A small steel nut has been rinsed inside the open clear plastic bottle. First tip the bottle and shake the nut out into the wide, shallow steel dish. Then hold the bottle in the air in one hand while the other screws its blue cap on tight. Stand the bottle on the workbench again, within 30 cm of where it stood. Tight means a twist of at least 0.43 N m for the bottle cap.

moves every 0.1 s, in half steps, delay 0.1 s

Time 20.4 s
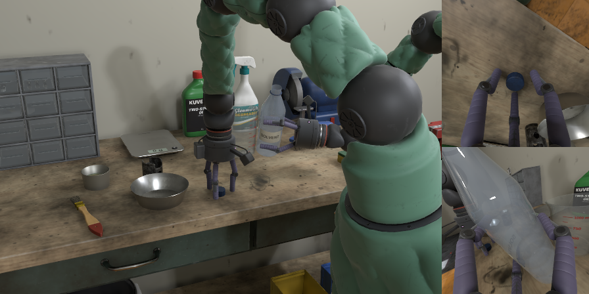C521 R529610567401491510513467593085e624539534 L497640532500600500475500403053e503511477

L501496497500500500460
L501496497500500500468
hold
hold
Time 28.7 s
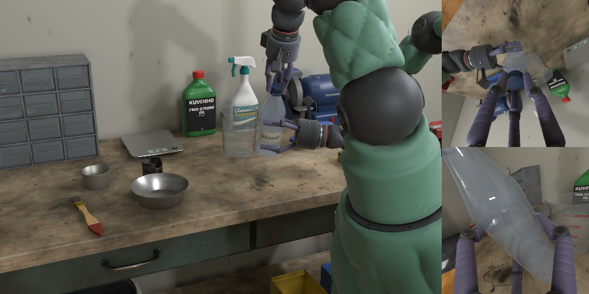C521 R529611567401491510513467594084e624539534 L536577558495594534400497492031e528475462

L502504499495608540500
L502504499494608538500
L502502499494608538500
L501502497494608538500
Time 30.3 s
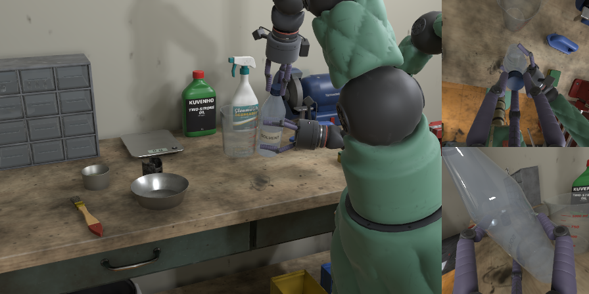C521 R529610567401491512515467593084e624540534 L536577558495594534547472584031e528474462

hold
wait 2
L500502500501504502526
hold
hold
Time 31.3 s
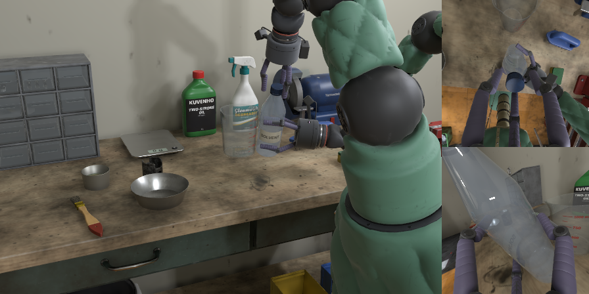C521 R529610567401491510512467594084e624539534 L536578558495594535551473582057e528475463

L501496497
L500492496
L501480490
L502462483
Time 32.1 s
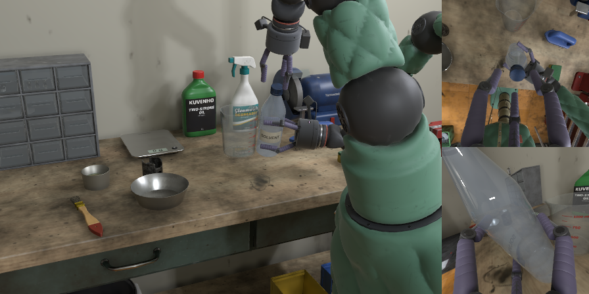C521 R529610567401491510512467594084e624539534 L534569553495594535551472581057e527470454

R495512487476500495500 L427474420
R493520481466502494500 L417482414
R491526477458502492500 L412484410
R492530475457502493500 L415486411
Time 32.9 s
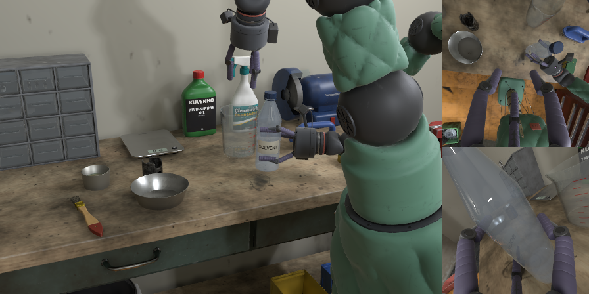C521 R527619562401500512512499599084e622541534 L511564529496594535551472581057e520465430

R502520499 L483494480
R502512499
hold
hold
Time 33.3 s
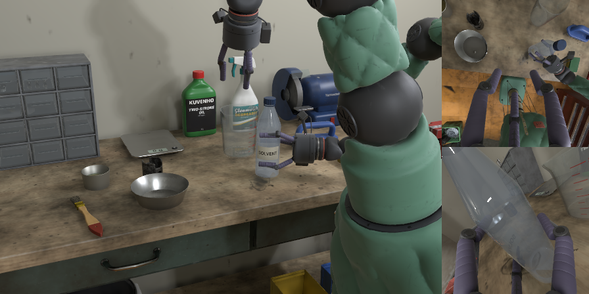C521 R527621562401500512512500599084e622543534 L509564526495594535551472581057e520464428

hold
hold
R502496499
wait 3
R502496499500500500518
hold
hold
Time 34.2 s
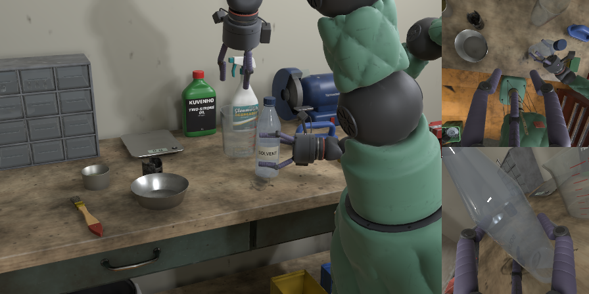C521 R527621562401500512512500599084e622543534 L509564526495594534551473582057e520465428

hold
hold
hold
R501498497
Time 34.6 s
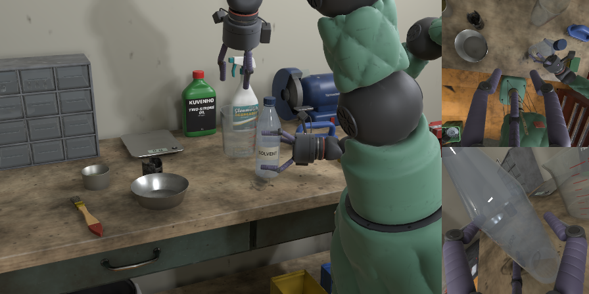C521 R527621562401500512512500599102e622543534 L509564526495594534551473582057e520465428

R502500496
R504500495
R517500493
R532498491
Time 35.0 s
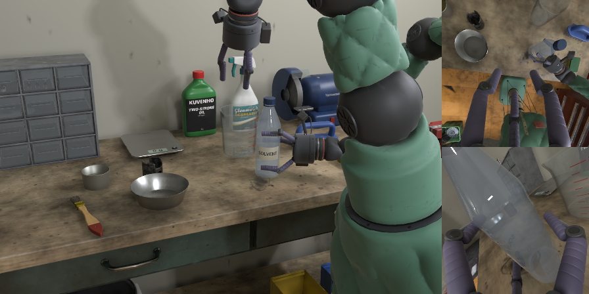C521 R527622562401500512512500599102e622543534 L509564526495594534551473582057e520465428

R560496488
R585494487
R605488485
R614476484
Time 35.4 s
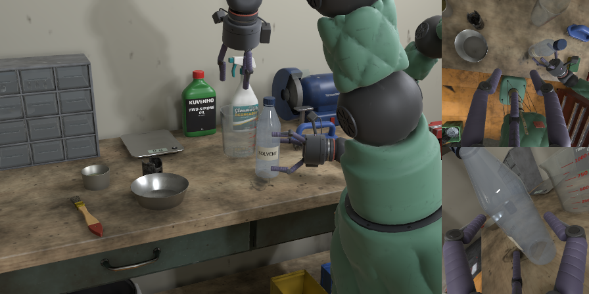C521 R538622560401500512512500599102e630541534 L509564526495594534551473582057e520465428

R610454486
R603436486
R592426488
R579426488
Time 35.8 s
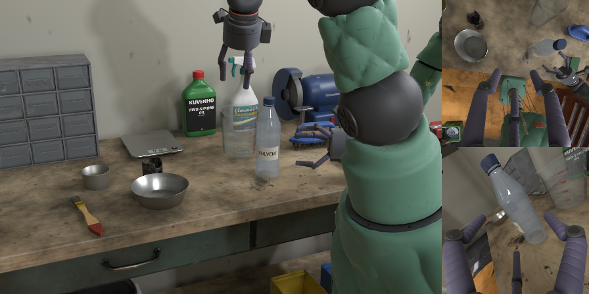C521 R554614558401500513513500599102e643533533 L509564526495594534551473582057e520465428

R558442492
R538458494
hold
hold
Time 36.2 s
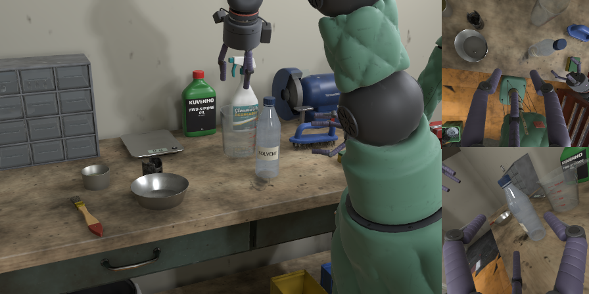C521 R561607557401500512512500599102e649526531 L509564526495594534551473582057e520465429

hold
hold
hold
hold
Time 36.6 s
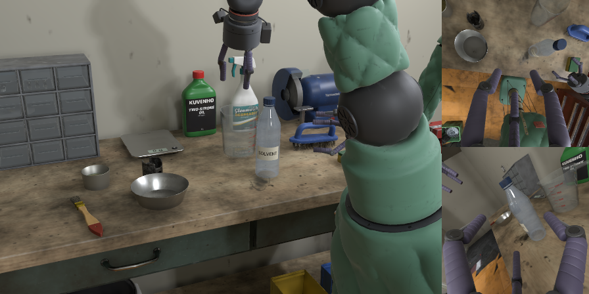C521 R562607557401500512512500599102e650525531 L509564527495594534551473582057e520465428

hold
hold
hold
hold
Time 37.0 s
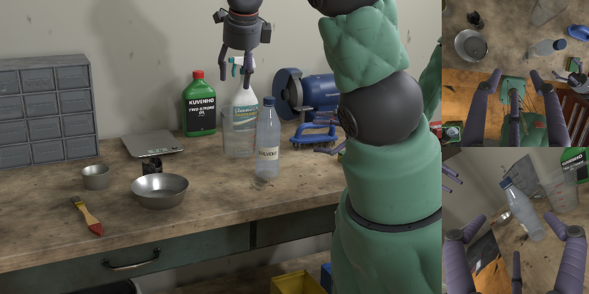C521 R562607557401500512512500599102e650525531 L509564526495594534551473582057e520465428

done
